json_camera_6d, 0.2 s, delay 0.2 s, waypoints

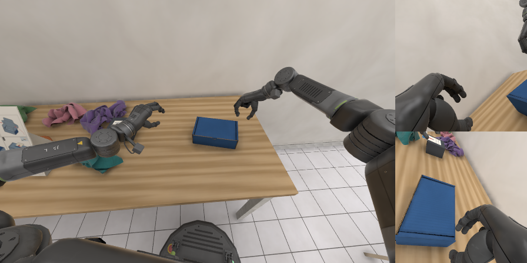R 221 -80 645, -8 74 67, -85 -40 35, 36, tips 15 19 125, 23 69 125, 6 72 125, -9 41 66, -21 39 59. L -166 -62 571, 36 -3 93, -30 94 15, 37, tips 15 -21 124, 24 -74 126, 6 -73 125, -10 -40 66, -22 -39 60. Base. Head 10 45. Camera 1358, -1 -67 -75
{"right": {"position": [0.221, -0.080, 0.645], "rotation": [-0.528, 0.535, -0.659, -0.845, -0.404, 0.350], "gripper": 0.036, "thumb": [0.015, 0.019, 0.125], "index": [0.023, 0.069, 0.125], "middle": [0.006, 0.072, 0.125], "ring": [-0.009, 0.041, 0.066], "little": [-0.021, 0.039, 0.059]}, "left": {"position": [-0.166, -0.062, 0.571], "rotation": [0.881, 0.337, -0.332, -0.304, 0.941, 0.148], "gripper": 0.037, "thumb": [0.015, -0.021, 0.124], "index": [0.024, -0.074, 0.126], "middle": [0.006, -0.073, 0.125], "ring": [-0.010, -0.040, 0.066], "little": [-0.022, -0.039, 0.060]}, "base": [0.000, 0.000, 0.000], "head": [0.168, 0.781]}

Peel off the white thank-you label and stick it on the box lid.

{"right": {"position": [0.231, -0.079, 0.629], "rotation": [-0.429, 0.619, -0.658, -0.903, -0.323, 0.285], "gripper": 0.025, "thumb": [0.015, 0.028, 0.124], "index": [0.023, 0.065, 0.124], "middle": [0.006, 0.066, 0.124], "ring": [-0.009, 0.041, 0.066], "little": [-0.021, 0.039, 0.060]}, "left": {"position": [-0.266, -0.041, 0.549], "rotation": [0.958, 0.187, -0.217, -0.198, 0.980, -0.032], "gripper": 0.029, "thumb": [0.015, -0.024, 0.125], "index": [0.024, -0.070, 0.125], "middle": [0.006, -0.069, 0.126], "ring": [-0.010, -0.040, 0.066], "little": [-0.021, -0.039, 0.060]}, "base": [0.000, -0.001, 0.001], "head": [0.165, 0.780]}
